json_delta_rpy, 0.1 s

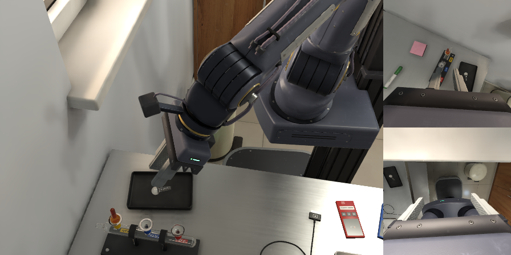R 377 3 388, 0 0 -100, 0 -100 0, 110. L 370 517 240, 49 15 -86, 26 -96 -2, 26. Camera 276 886 777, 6 -66 -75, -100 -9 -1

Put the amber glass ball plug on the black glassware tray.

{"right": {"position": {"x": 0.3, "y": 0.4, "z": -0.1}}, "left": {"position": {"x": 14.9, "y": 3.6, "z": -13.8}, "rotation": {"roll": 0.3, "pitch": -2.0, "yaw": 1.4}}}
